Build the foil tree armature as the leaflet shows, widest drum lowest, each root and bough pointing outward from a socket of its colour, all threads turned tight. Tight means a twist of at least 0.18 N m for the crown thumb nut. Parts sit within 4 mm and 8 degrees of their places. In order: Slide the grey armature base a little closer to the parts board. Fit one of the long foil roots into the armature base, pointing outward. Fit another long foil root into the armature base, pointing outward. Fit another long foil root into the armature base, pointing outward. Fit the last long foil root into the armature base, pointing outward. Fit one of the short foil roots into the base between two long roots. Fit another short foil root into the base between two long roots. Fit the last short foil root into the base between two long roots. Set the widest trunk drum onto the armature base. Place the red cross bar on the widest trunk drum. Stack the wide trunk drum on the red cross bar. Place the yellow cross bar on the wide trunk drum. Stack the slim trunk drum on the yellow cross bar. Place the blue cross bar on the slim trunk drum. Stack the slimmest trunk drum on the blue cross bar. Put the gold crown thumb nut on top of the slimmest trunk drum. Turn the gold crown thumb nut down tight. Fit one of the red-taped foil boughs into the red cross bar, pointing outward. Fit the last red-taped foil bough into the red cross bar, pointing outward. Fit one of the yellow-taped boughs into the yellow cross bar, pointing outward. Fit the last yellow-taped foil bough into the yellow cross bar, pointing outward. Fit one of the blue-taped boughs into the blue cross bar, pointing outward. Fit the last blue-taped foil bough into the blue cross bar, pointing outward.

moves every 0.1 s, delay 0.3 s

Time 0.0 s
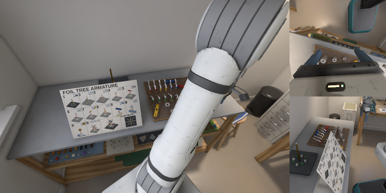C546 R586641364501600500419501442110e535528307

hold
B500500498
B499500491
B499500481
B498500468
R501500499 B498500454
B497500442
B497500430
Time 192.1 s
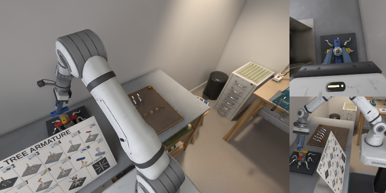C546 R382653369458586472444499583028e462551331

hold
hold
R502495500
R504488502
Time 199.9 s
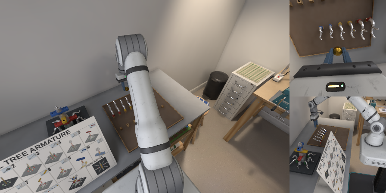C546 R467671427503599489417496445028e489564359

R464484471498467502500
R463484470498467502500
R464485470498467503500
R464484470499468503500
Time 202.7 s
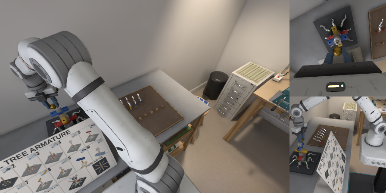C546 R384642364500600500595500533028e456547317

R500500501
R499500503
R499500505
R498501506500499500500
R498501505
R498501505
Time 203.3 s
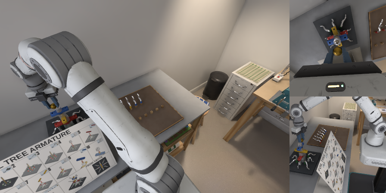C546 R384642365500600500594500533028e456547318

R498500505
R498500506
R498501505500500501500
R499502503
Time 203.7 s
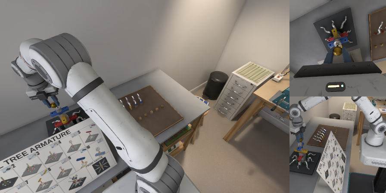C546 R384643367500600500594500534028e455548319

R500503501
R500504501
R500505500
R500505500
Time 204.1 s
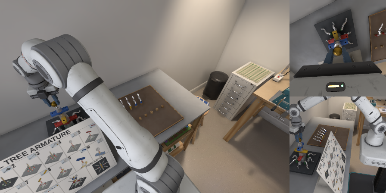C546 R383643369499600500594500534028e454549320

R501505500
R501505500
R500505500
R500504500
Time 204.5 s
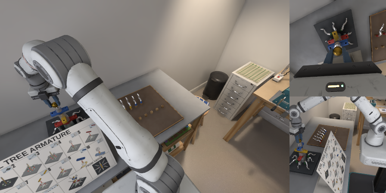C546 R383645369499600500594500534028e454550321

R500503500
hold
R500500500
hold
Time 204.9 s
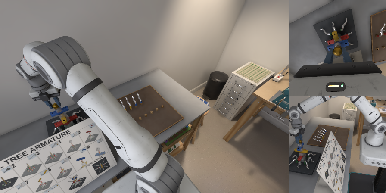C546 R383647369499600500594501534028e453551321

hold
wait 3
R500500500500522500500
R500500500500544500500
R500500500500557499500
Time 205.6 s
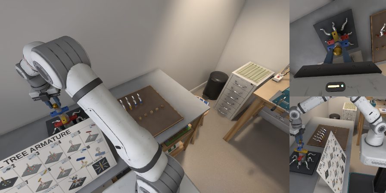C546 R383647369499600500594501534028e453551321

R501500500500558499500
R501500500500558500500
R501500500500558500500
R501500500500558499500
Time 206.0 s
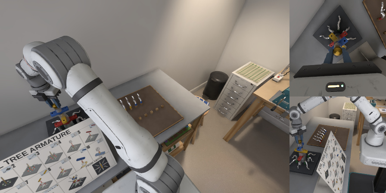C546 R383647369499600500600501496028e453551321

R501500500499558499500
R501500500499558500500
R501500499500558500500
R501500499499558500500
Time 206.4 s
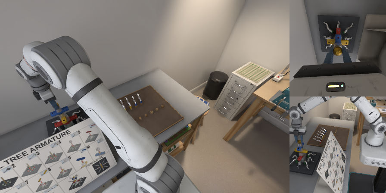C546 R383647369499600501567501425028e453551321

R501500499499558500500
R501500499499558499500
R501500499499558500500
R501500499499558500500
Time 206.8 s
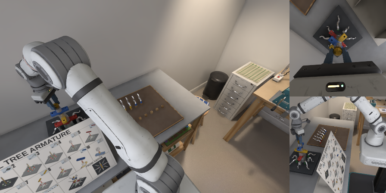C546 R383647369499600501483501402028e453551321

R501500499500558500500
R501500498499558500500
R501500498499558500500
R501500498499558500500
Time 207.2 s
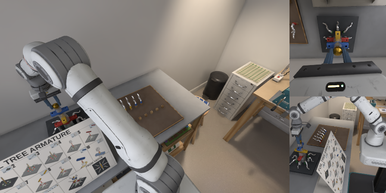C546 R383647369499600501417500444028e453551321

R500500498500557500500
R500500498499557500500
R500500498499558500500
R500500499500558500500
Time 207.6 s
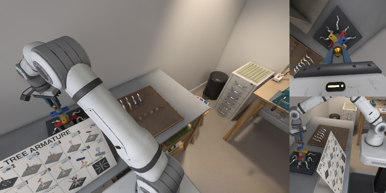C546 R383647369500600501401499511028e453551321

R500500499500558500500
R500500499499558500500
R500500499499556500500
R500500499500544500500
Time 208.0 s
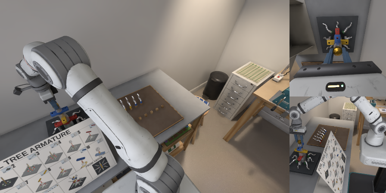C546 R383647369500600501447499585028e453551321

R500500499500530500510
R500500499499515500509
R500500499499506500500
R500500500500501500500
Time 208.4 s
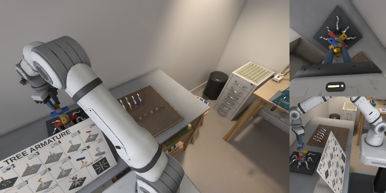C546 R383647369500600501517499599028e453551321

hold
hold
hold
hold
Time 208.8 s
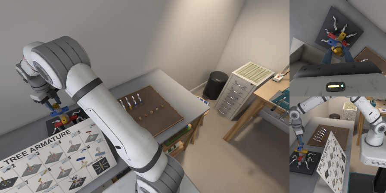C546 R383647369500600500531500595038e453551321

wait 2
R500500500500476500500
R500500500500453500500
R500500500500440500500
R500499500500439500500
R500499500500438500500
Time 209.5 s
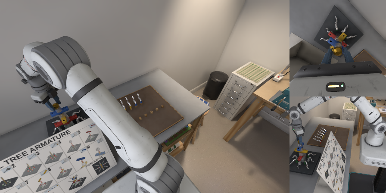C546 R383647369500600500511500599037e453551321

R500500500500438500500
R500500499500438500500
R500500499500438500500
R500499500500438500500
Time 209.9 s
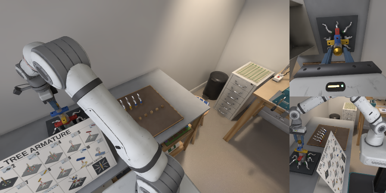C546 R383647369500600501433500574037e453551321

R500500500499439500500
R500500500499439500500
R500500500500438500500
R501500500500438501500
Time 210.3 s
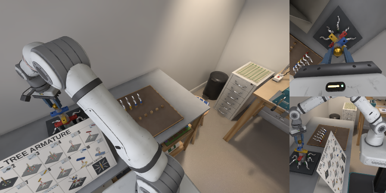C546 R383647369500600501400500508037e453551321

R501500500500438501500
R500500500500439500500
R500499500500438500500
R500499500500438500500
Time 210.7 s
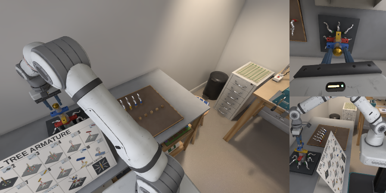C546 R383648369499600500436500423037e453551321

R500499500500438500500
R500500500501439500500
R500500499500439500500
R501500500500438500500
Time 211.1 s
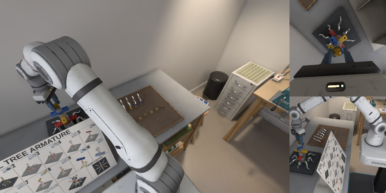C546 R383647369500600500516500401037e453551321

R500500500500438501500
R500500500500438501500
R500499500500439500500
R500499500500439500500
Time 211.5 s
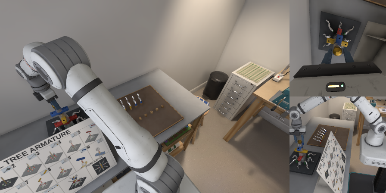C546 R383647369500600500585500448037e453551321

R500500500500441500500
R500500500500453500500
R501500500500469500463
R500500500500485500500
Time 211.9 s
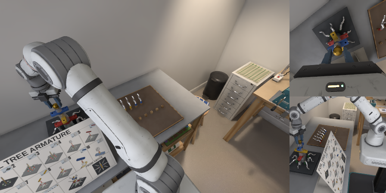C546 R383647369500600500596500529037e453551321

hold
hold
hold
hold
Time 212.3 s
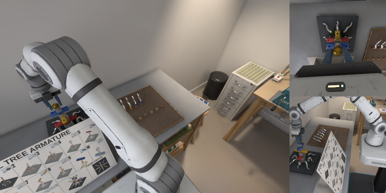C546 R383647369500600500578500563035e453551321

hold
R500500500500522500500
R500500500500544500500
R500500500500557500500
R500500500500557500500
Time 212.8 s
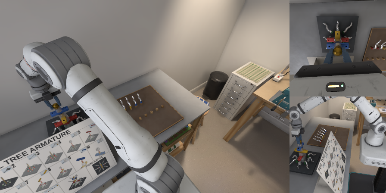C546 R383647369500600500579500562028e453551321

R500500500500557500500
R501500500500557500500
R501500500500558500500
R501500500500557500500
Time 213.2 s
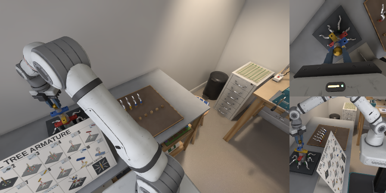C546 R383647369500600500600500490028e453551321

R501500500500557500500
R501500500500557499500
R501500499500558499500
R501500499500557500500
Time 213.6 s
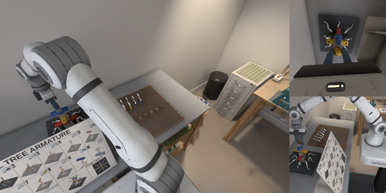C546 R383648369499600500563501422028e453551321

R501500499500557500500
R501500499500557500500
R501500499500557500500
R501500499499557499500
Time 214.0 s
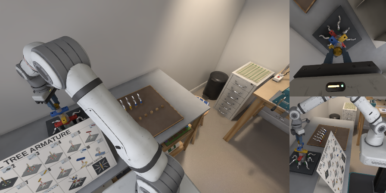C546 R383648369499600501489500401028e453551321

R501500499499557500500
R501500499500558500500
R501500499500558500500
R501500499499557500500
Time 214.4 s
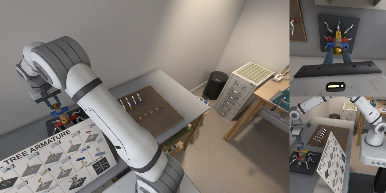C546 R383648369500600500422500438028e453551321

R501500499499557500500
R501500499500557500500
R500500499500557499500
R500500499499557500500
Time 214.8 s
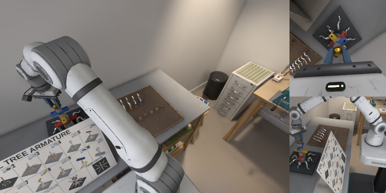C546 R383648369499600501400499503028e453551321

R500500499500558500500
R500500499500558500500
R500500499500557500500
R500500499499555500500
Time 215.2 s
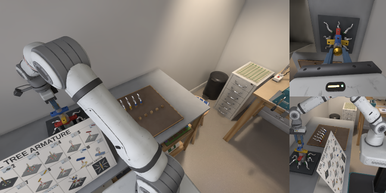C546 R383648369499600501439499579028e453551321

R500500499499543500500
R500500499500529500510
R500500499500515500509
R500500499499506500500
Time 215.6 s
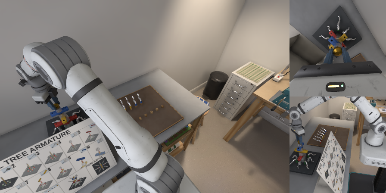C546 R383648369500600501512499599028e453551321

hold
R500500501500500500500
hold
hold
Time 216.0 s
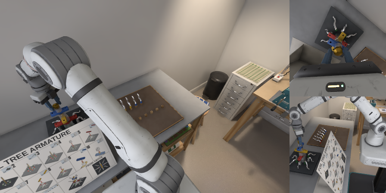C546 R383648369500600500531500595037e453551321

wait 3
R501499500500476500500
R501499500500453500500
R500499500500440500500
R500500499500439500500
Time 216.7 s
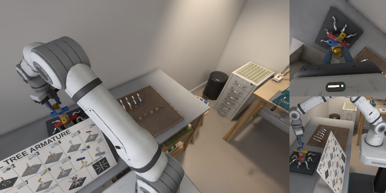C546 R383648369500600501531500595037e453551321

R500500499500438500500
R500500500500438500500
R500500500500438500500
R500500500500438500500
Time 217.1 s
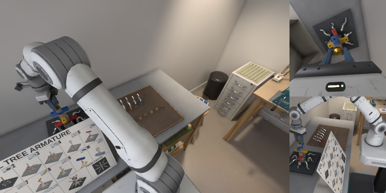C546 R383648369500600501460499592037e453551321

R500500500500438500500
R500499500500439500500
R500500500499439500500
R500500500500438500500
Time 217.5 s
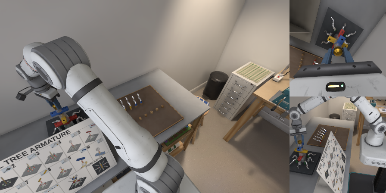C546 R383648369500600501404500529037e453551321

R501500500500438500500
R501499500500438500500
R500499500500439500500
R500500500500439500500
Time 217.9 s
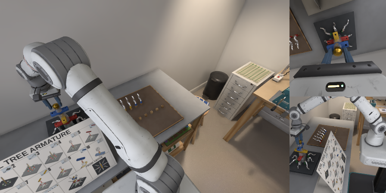C546 R383648369500600500410500457037e453551321

R500500499500438500500
R500500499500438500500
R500500500500438500500
R500500500500438500500
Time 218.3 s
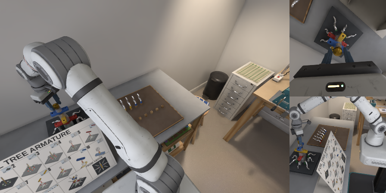C546 R383648369500600500473500404037e453551321

R500499500500438501500
R500499500500439501500
R500499500500439500500
R500500500500438500500
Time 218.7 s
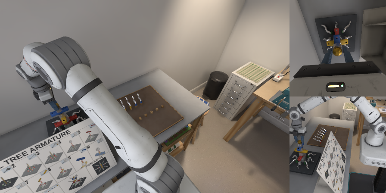C546 R383648369500600500564500423037e453551321

R500500500500438500500
R501500500500441501500
R501500500500454500500
R500500500500469500463
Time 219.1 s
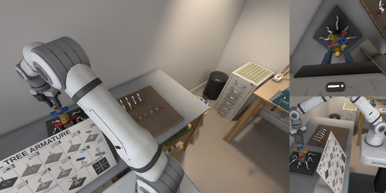C546 R383648369500600500600500498037e453551321

R500500500500485500500
hold
hold
hold
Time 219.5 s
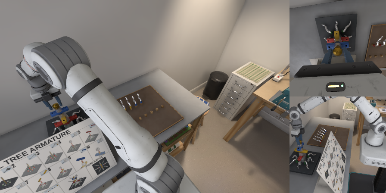C546 R383648369500600500581500559037e453551321

hold
R500499500500522500500
R500500500500544500500
R500500500500556500500
R500500500500557500500
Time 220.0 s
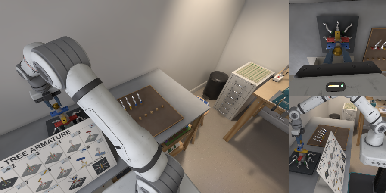C546 R383648369500600500578500563029e453551321

R500500500500557500500
R501500500500558500500
R501500500500557500500
R501500500500557500500
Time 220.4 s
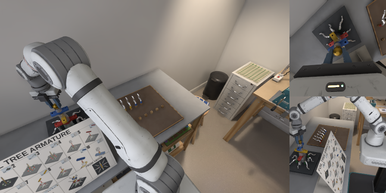C546 R383648369500600500599500510029e453551321

R501500500500557499500
R501500500500558499500
R501500500500557500500
R501500499500557500500
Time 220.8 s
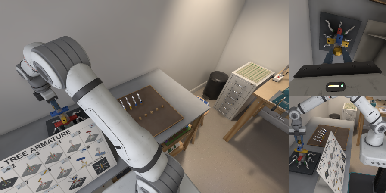C546 R383648369499600500570501429029e453551321

R501500499500557500500
R501500499499558500500
R501500499499557500500
R501500499499557500500
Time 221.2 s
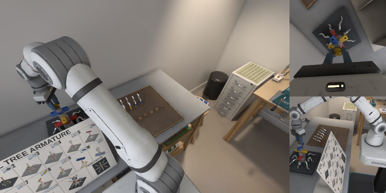C546 R383648369499600501499501400029e453551321

R501500499499557500500
R501500499499558500500
R501500499499557500500
R501500499499557500500
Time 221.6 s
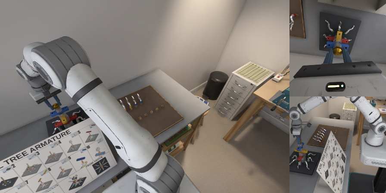C546 R383648369499600501435500424029e453551321

R501500499499557500500
R501500499499558500500
R500500499500557500500
R500500499500557500500
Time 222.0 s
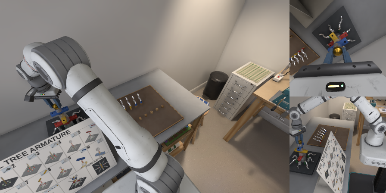C546 R383648369500600501400500493029e453551321

R500500499500557500500
R500500499500558500500
R500500499500557500500
R500500499499555500500
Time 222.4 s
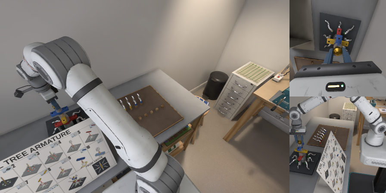C546 R383648369500600501432499573029e453551321

R500500499499544500500
R500500499500530500510
R500500499500515500508
hold
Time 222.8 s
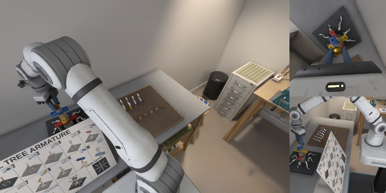C546 R383648369500600501503499600029e453551321

R500499500499501500500
hold
hold
hold
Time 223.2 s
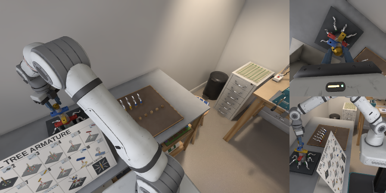C546 R383648369500600501531499595037e453551321

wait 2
R500500500500476500500
R500500500500452500500
R500500500500439500500
R500500500500439500500
